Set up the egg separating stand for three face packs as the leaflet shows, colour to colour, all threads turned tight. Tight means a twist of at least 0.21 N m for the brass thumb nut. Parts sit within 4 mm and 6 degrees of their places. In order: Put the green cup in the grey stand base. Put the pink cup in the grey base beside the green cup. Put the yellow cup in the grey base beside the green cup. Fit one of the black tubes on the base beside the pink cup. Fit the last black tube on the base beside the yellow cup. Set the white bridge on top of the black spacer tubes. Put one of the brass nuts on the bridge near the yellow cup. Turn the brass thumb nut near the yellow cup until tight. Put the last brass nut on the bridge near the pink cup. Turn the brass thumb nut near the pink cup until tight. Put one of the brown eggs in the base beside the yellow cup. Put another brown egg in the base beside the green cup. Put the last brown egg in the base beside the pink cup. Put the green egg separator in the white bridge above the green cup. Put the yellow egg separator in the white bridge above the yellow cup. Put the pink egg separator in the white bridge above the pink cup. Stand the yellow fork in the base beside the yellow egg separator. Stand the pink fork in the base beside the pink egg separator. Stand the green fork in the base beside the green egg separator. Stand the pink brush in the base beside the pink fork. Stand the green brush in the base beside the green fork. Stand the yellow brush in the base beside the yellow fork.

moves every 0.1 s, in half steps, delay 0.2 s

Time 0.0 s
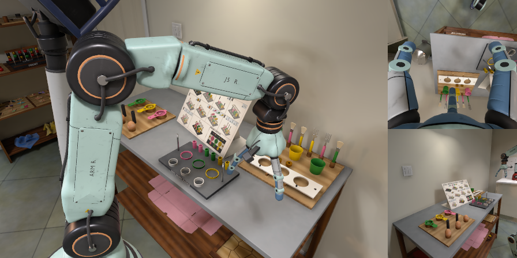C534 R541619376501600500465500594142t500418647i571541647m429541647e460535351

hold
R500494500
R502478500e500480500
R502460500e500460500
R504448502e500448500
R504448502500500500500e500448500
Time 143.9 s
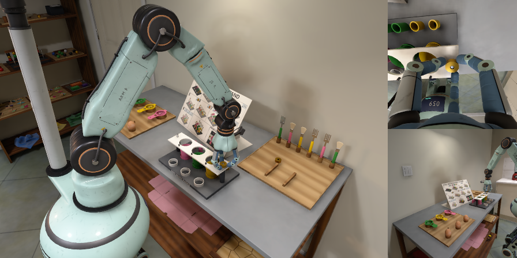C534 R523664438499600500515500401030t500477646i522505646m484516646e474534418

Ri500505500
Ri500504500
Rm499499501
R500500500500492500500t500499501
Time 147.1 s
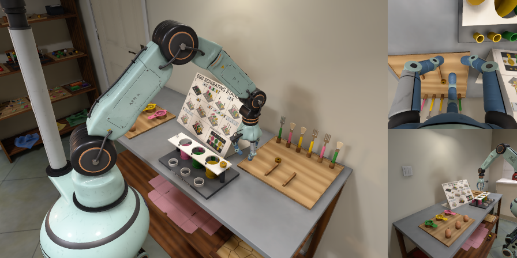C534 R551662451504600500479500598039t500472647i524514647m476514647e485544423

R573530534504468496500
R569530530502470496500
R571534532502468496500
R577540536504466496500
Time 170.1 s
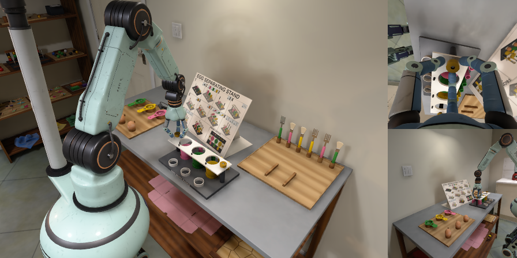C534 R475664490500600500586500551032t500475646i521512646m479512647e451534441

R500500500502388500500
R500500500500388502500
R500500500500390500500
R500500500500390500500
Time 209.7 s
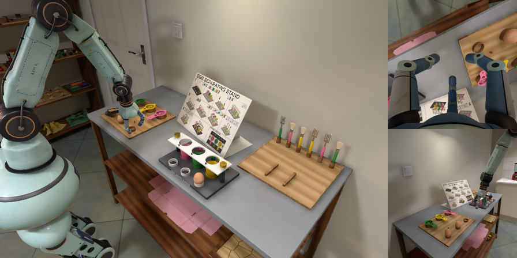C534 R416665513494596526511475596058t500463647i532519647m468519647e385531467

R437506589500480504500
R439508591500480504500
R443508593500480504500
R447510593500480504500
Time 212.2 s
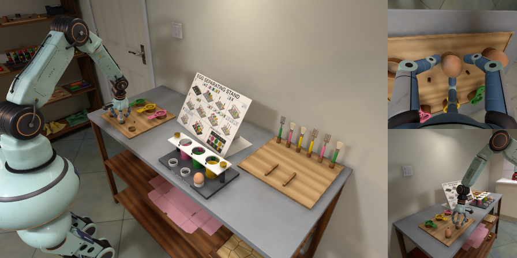C534 R389682559482596521478476594048t500468646i528516647m472516646e380552500

Rt500504500i496498500m504498500
Rt500499500i496498500
Rt500501500i499499500m501499500
Rt500504499i495497498m505497498
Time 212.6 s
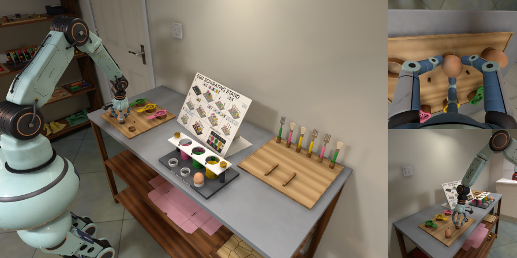C534 R389682559482596521478476594040t500471647i524514647m476514647e380552500

Rt500508498i492495497m508495497
hold
Ri492495497
hold
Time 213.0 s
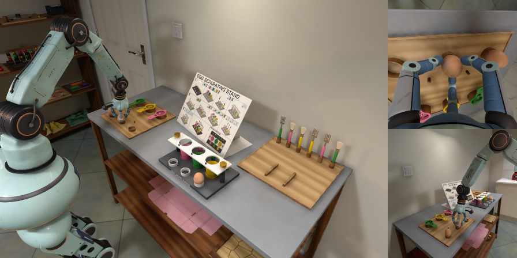C534 R389682559482596521478476594039t500471646i523513647m477513646e380552500

hold
R500486500
R500474500
R500466496500502500500
R499468486
R503476466500508500500
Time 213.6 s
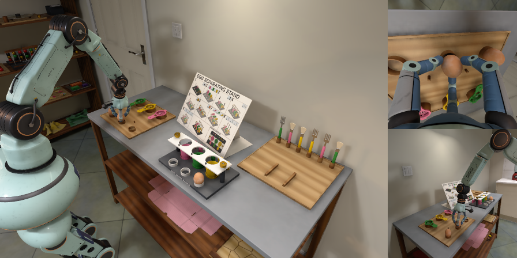C534 R389679559482596521478475594039t500471646i523513646m477513646e379550499

R511486443500512502500
R528490423498516502500
R543490412498520500500
R553488407500522500500
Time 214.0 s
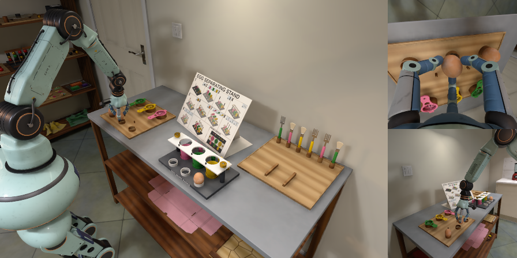C534 R390674552482596522483475595039t500471646i523513646m477513646e379544493

R557490407500522500500
R559492409498522500500
R561492411498522500500
R563492413498522500500
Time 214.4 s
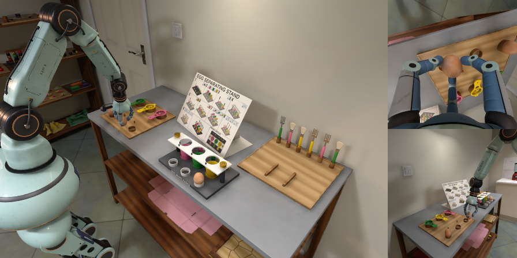C534 R401672533486596525499475597039t500471646i523513646m477513646e383538482

R563494415498522500500
R565496416498522498500
R567496416498522498500
R567498416498522500500
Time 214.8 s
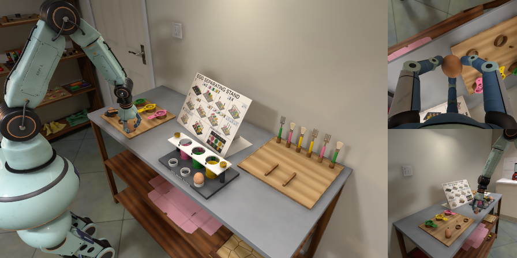C534 R415670514489596526515476596039t500471646i523513646m477513646e388535471

R569500418500522500500
R572502420500522500500
R572502422498522500500
R572502422498522498500
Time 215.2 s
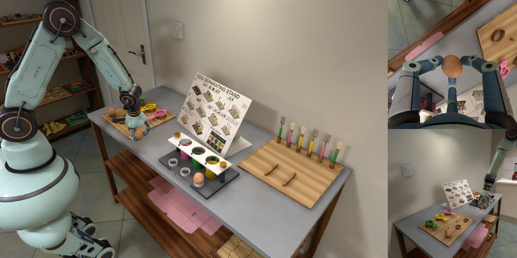C534 R430670496494596528531475592039t500471646i523513646m477513646e395534461

R572502422498522498500
R574504424498522500500
R578504425500522500500
R578506425500522498500
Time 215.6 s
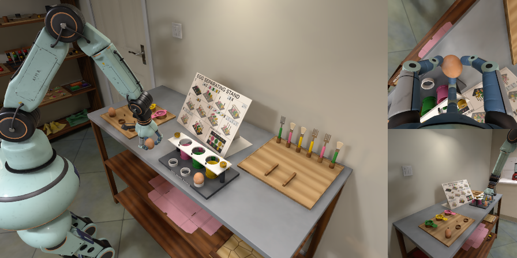C534 R446670479498596528545476586039t500471646i523513646m477513646e402537453

R578506427498522498500
R581506431498522500500
R583506435500522500500
R578508445500520500500
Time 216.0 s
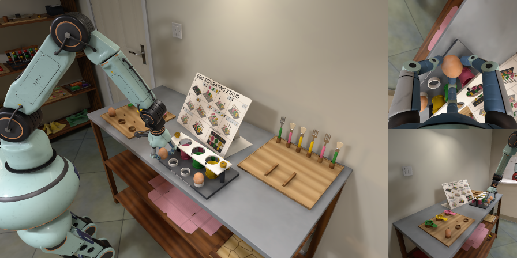C534 R463671463503596527559476577039t500471646i523513646m477513646e409542444

R571508458498518498500
R554510477498514498500
R536510495500508498500
R518506503
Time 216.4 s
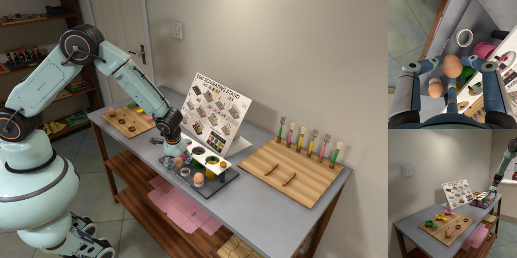C534 R480673451506596527570477568039t500471646i523513646m477513646e417549438

hold
hold
R498498500
hold
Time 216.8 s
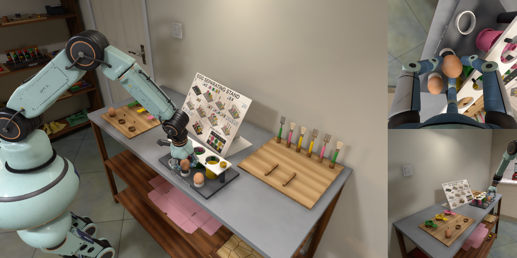C534 R485674450508596526572476565039t500471646i523513646m477513646e420552438

hold
R500508502498502500500
R500516502
R500520502498500500500i493494497
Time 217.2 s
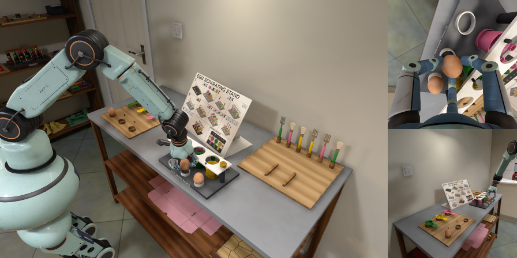C534 R485674450508596526572476565039t500471646i523513646m477513646e419552438

R500520500
R500518500
R500516500
hold
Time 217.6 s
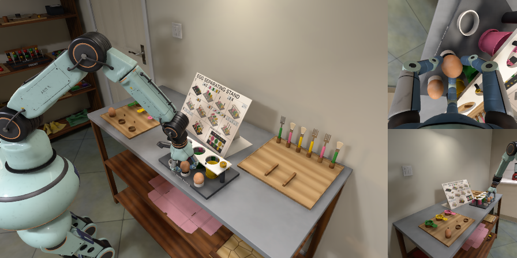C534 R485678451508597525572477565039t500471647i523513646m477513646e421554438

hold
hold
Rt500503499i496498499m503498499
Rt500499500i499500500m501500500
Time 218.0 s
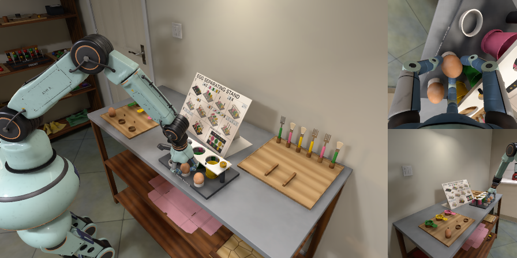C534 R485680451508597525572477565039t500471647i523513646m477513646e422555438

Rt500498500i502501500m498501500
Rt500496500i504502500m497502500
R500502500t500496500i504502500m496502500
hold
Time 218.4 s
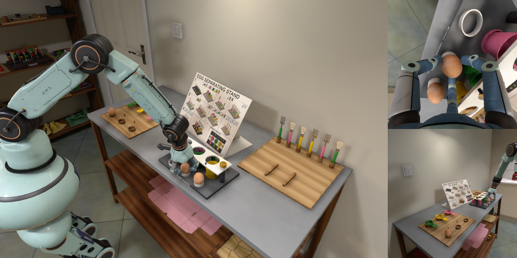C534 R485680451508597525572477565042t500469647i524514647m475514647e422555438

Rt500499500i503502500m497502500
hold
hold
hold
R500486500
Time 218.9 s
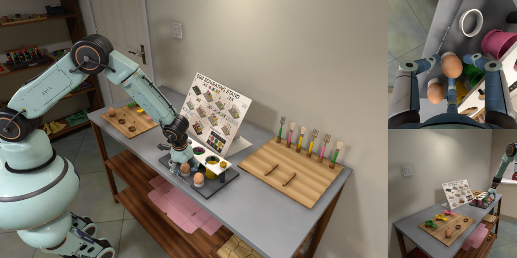C534 R485680451508597525572477565051t500466647i529516647m471517647e422556438

R500472500
R500456500
R496450500t500497500i503502500m497502500
R488456499500498500500
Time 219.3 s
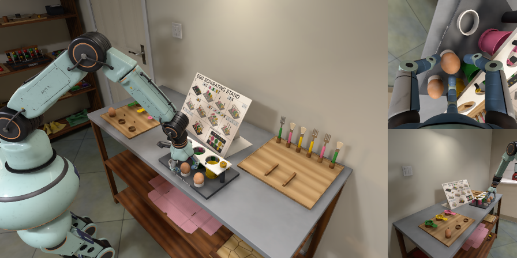C534 R485676451508596525572477565052t500466647i529517647m471517647e421554438

R474470504500494500500
R453482520500490500500
R435486537500486502500
R420490553500484502500
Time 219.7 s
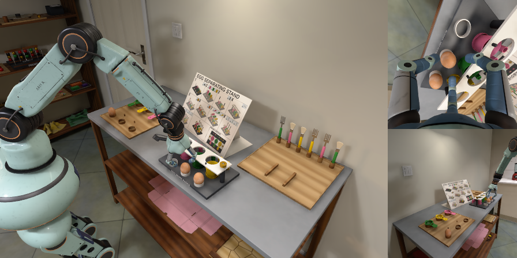C534 R481668451508596525570477567058t500463647i532518647m468519647e415547438

R417494563500482500500
R419496567500482500500
R420496571500480502500
R422496573500480502500
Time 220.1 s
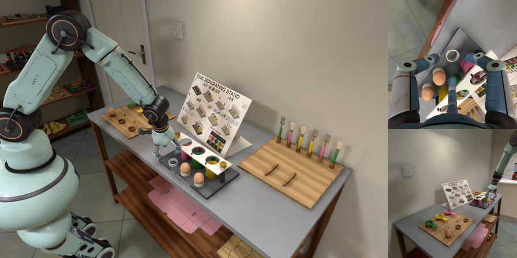C534 R464666463505597526562477575058t500463647i532519647m468519647e407540444

R424496573502482502500
R424496575502482502500
R426496574500480500500
R428498576500480500500
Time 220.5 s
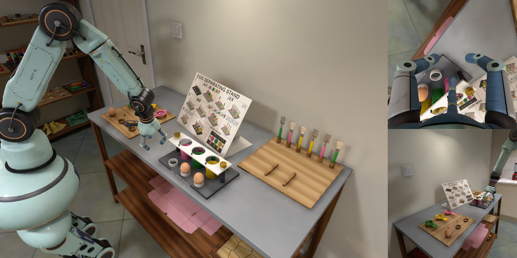C534 R447665479501596526551477583058t500463647i532519647m468519647e399534451

R428498578502482502500
R428498578502482502500
R430496576502482502500
R430498578500482502500
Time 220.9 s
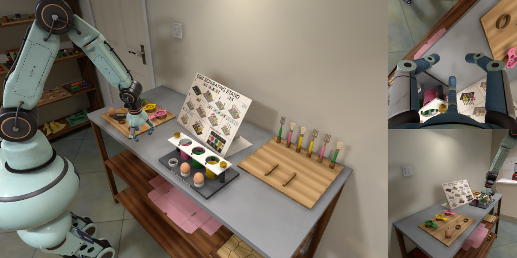C534 R430665495497596526538477589058t500463647i532519647m468519647e391531459

R430500580500482500500
R431502582502480500500
R432502580502482502500
R432502582502482502500
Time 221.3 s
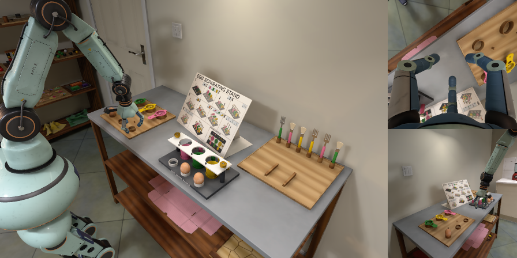C534 R415665512494597525526477594058t500463647i532519647m468519647e384530467

R435504584502482502500
R437506583500482502500
R437506583500482500500
R437506585502480500500
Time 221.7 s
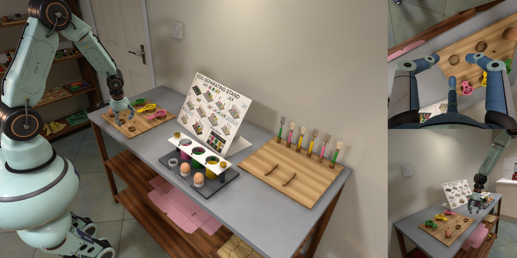C534 R400666530489596525513477596058t500463647i532519647m468519647e379532475

R437506587502480502500
R439508587502482502500
R441508587502482502500
R443508589502482502500
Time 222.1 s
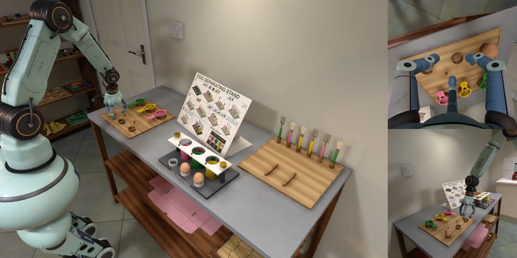C534 R386667549486596523499477597058t500463647i532519647m468519647e374536486

R449508590502482500500
R457510588502484500500
R464508579502484502500
R481506558500488502500
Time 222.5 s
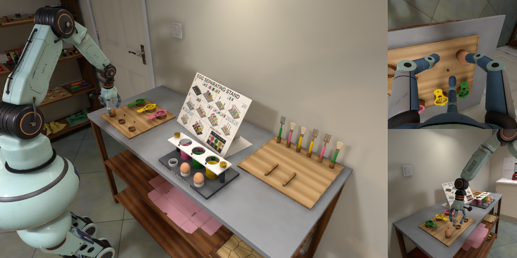C534 R374669568483596521486477596058t500463647i532519647m468519647e369544497

R495504537500494500500
R501502518502498500500
hold
hold
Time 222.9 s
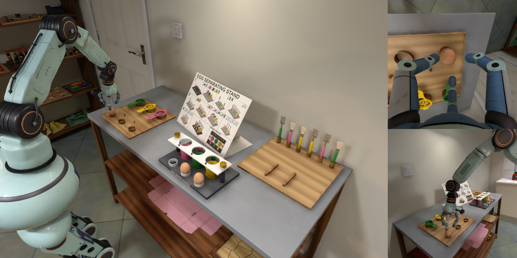C534 R370670579481596519479477595058t500463647i532519647m468519647e367551504

hold
R500510500502498500500
R500522500t500501500i499500500
R500540498t500504499i495497499m505497499
